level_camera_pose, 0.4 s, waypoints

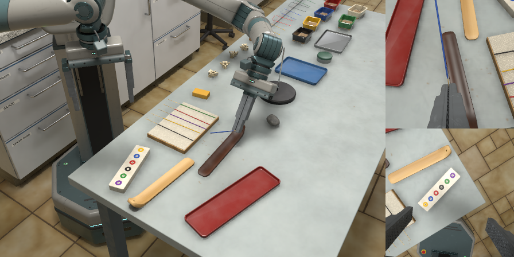R -230 604 829, 0 100 0, -97 0 -26, 128. L 138 789 936, -32 85 -41, -80 -1 60, 1. Camera 863, 0 65 76, 100 0 0
R443651457500600500403500474128 L535697484468585459420499560001

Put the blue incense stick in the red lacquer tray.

L542699444495600496433500574005
